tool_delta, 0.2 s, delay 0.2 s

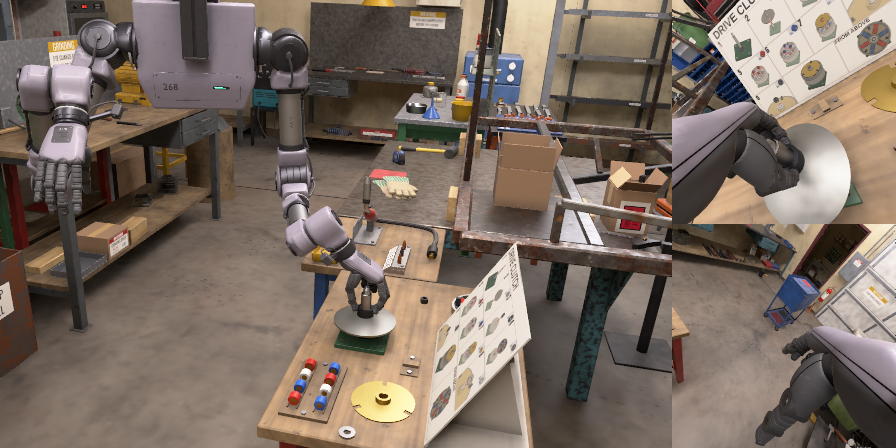R -473 378 1069, 0 100 0, 14 0 -99, 96, tips 15 -12 123, 26 105 124, 5 106 125, -16 106 122, -40 102 103. L 99 689 1247, 0 100 0, -100 0 6, 32, tips 15 -23 124, 23 -71 125, 5 -69 125, -12 -42 56, -28 -39 51. Base. Camera 778, 1 36 93, 100 -4 0

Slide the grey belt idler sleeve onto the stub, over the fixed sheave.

R500500500 L500500501500500500508t500504500i500497500m500496500r500500500l500500500 B500500500
